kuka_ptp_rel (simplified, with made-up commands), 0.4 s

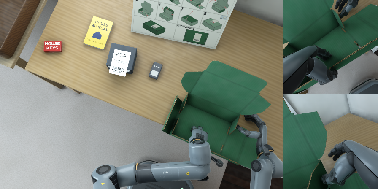R joints 0 13 -11 95 39 -37 48, 595 -144 810, 25 83 -50, 91 -38 -17, 54, tips 17 12 124, 27 82 125, 6 82 125, -16 83 121. L joints 17 24 -55 110 16 -89 63, 421 12 801, -37 -6 -93, -93 2 37, 54, tips 24 -37 121, 29 -106 123, 6 -109 124, -18 -107 121. Torso joints 689. Base. Camera 378 253 1888, 15 6 -99, 37 -93 0

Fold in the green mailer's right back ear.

R: PTP_REL {A1 0.55, A2 0.07, A3 0.01, A4 -0.80, A5 0.36, A6 0.23, A7 -0.22}
R: GRIP(56.5)
L: GRIP(53.0)
